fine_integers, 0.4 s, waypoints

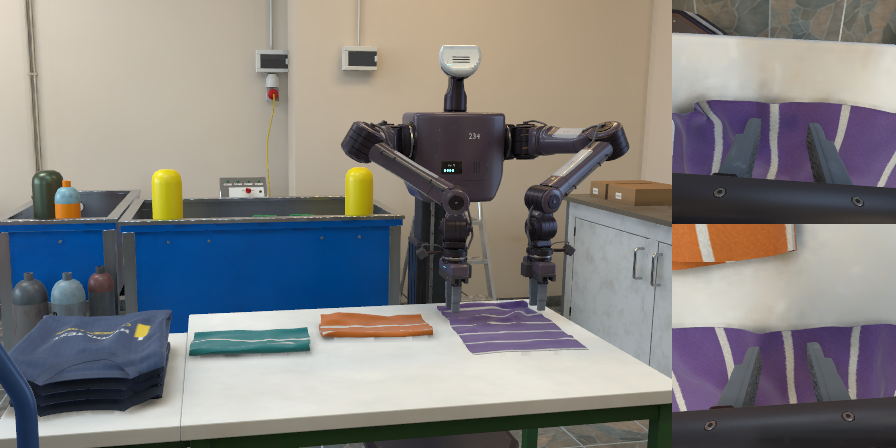R 430 -116 838, 0 0 -100, -100 1 0, 40. L 438 119 837, 0 0 -100, 100 -2 0, 40. Base. Camera 2186 -712 1349, -97 16 -16, 16 99 0
42970,-11590,83762,-22054,22367,16,3989,43784,11897,83716,22393,22020,44,4009,0,0,0

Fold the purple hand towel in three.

42590,-11112,81802,-22024,22337,-81,3989,43027,11578,81785,22354,21983,116,4009,3,-15,3
